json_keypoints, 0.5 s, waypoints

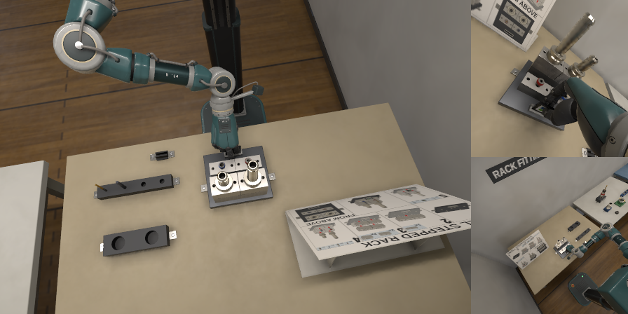R 470 -30 73, 4 1 -100, 100 -6 4, 1, tips 15 37 124, 24 52 126, 7 54 125, -10 43 56, -22 42 51. Base. Camera 824 -29 869, -38 0 -93, 14 99 -5
{"arm": {"points": [466.0, -30.3, 192.8, 460.0, -29.0, 72.5, 480.9, -30.3, 73.3], "thumb": [15.3, 37.0, 124.1], "index": [24.4, 52.0, 125.7], "middle": [6.9, 53.7, 124.8], "ring": [-10.1, 42.5, 56.0], "little": [-21.8, 41.7, 51.3]}, "base": [0.0, 0.0, 0.000]}

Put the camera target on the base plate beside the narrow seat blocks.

{"arm": {"points": [466.4, -31.0, 188.7, 460.8, -29.7, 68.5, 480.8, -31.0, 69.2], "thumb": [18.7, 54.0, 118.1], "index": [21.4, 42.9, 122.3], "middle": [6.0, 46.8, 121.8], "ring": [-10.3, 42.8, 55.6], "little": [-21.1, 40.8, 52.1]}}
